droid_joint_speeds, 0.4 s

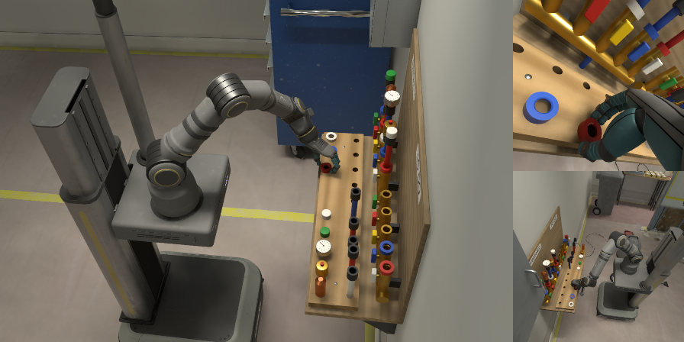R joints -16 39 29 107 -79 53 125, 466 214 39, 3 -1 -100, 88 -47 3, 36, tips 13 15 104, 20 63 105, 5 64 105. Torso joints 453. Base. Camera 516 -925 1348, -15 64 -76, 99 15 -7

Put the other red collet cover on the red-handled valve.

[0.00, 0.01, 0.00, 0.00, -0.01, 0.00, 0.01, 0.83, 0.000, 0.002, 0.000, 0.000, -0.017, 0.000, 0.000, -0.015, 0.000, 0.000, 0.000, 0.000, 0.000]
